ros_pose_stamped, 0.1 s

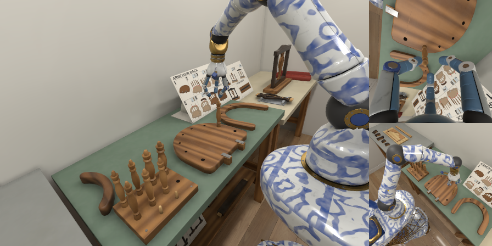R 549 -176 233, 12 -4 -99, 99 -6 12, 40, tips 0 -28 146, 24 14 147, -24 14 147. Base. Camera 85 533 537, 61 -64 -47, -75 -65 -9
pose: {position: {x: 0.5488, y: -0.1761, z: 0.2331}, orientation: {x: 0.726, y: 0.684, z: 0.032, w: 0.055}}
gripper: {position: 0.0401}
thumb: {thumb_x: 0.0000, thumb_y: -0.0278, thumb_z: 0.1464}
index: {index_x: 0.0242, index_y: 0.0142, index_z: 0.1470}
middle: {middle_x: -0.0245, middle_y: 0.0140, middle_z: 0.1468}
base: {forward: 0.0000, left: 0.0000, turn_left: 0.000}

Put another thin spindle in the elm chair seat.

pose: {position: {x: 0.5406, y: -0.1265, z: 0.2352}, orientation: {x: 0.722, y: 0.679, z: 0.073, w: 0.113}}
gripper: {position: 0.0402}
thumb: {thumb_x: 0.0000, thumb_y: -0.0284, thumb_z: 0.1471}
index: {index_x: 0.0243, index_y: 0.0143, index_z: 0.1470}
middle: {middle_x: -0.0246, middle_y: 0.0140, middle_z: 0.1468}
base: {forward: 0.0000, left: -0.0001, turn_left: 0.000}
